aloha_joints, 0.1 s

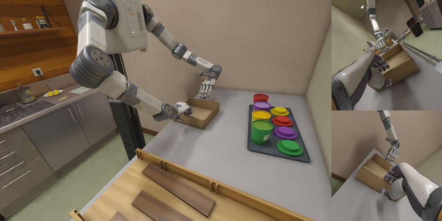R joints 44 50 -105 87 16 25 27, 391 -125 71, 13 45 -88, 25 85 47, 31, tips 15 24 124, 21 70 125, 4 70 125, -13 70 121, -28 72 109. L joints 32 25 -47 49 111 -81 -114, 463 129 77, -12 -46 -88, 24 85 -47, 31, tips 15 -24 124, 21 -70 126, 4 -70 125, -13 -70 121, -28 -72 109. Torso joints 906. Base. Camera 609 -816 512, -37 80 -48, 93 36 -13
[0.561, 0.443, -0.821, 0.863, 1.945, -1.412, -1.985, 0.32, 0.015, -0.024, 0.124, 0.021, -0.070, 0.126, 0.004, -0.070, 0.125, -0.013, -0.070, 0.121, -0.028, -0.072, 0.109, 0.776, 0.875, -1.825, 1.513, 0.273, 0.445, 0.470, 0.32, 0.015, 0.024, 0.124, 0.021, 0.070, 0.125, 0.004, 0.070, 0.125, -0.013, 0.070, 0.121, -0.028, 0.072, 0.109, 0.906, 0.000, 0.000, 0.000]

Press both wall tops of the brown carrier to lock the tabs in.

[0.604, 0.392, -0.834, 0.736, 1.932, -1.457, -2.047, 0.32, 0.015, -0.024, 0.125, 0.021, -0.069, 0.126, 0.004, -0.070, 0.125, -0.013, -0.071, 0.122, -0.028, -0.073, 0.109, 0.744, 0.864, -1.801, 1.494, 0.285, 0.441, 0.448, 0.32, 0.015, 0.024, 0.124, 0.021, 0.071, 0.125, 0.004, 0.070, 0.125, -0.013, 0.070, 0.121, -0.028, 0.073, 0.109, 0.906, 0.000, 0.000, 0.000]
